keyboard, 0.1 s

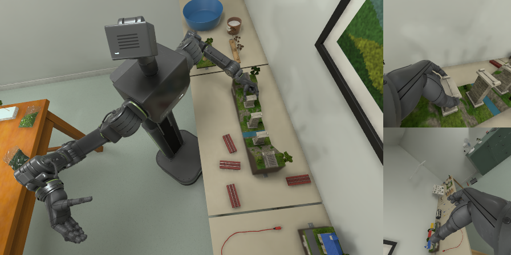R -334 516 -2, 98 10 -14, -16 22 -96, 81, tips 13 -10 103, 18 89 104, 3 90 105, -11 90 102, -24 88 86. L 259 961 647, 8 71 -70, -99 0 -11, 36, tips 13 -6 105, 13 -72 106, 6 -38 53, -8 -35 47, -18 -35 43. Base. Camera 1115, -9 90 43, 100 10 0

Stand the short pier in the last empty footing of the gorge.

L> z4 thumb 0 5 0 index 0 -5 0
